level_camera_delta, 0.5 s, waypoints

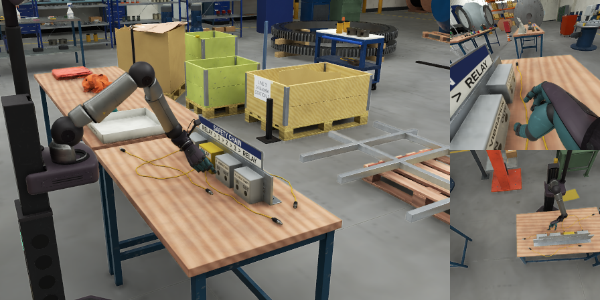R -57 819 1873, 65 75 15, 22 0 -97, 32, tips 15 15 124, 15 79 125, 6 44 74, -10 40 66, -21 39 60. Base. Camera 915, 0 37 93, 100 0 0

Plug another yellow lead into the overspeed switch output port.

R603510309501520498500t500499500i500500500m500500499r500500500l500500500 B500500500
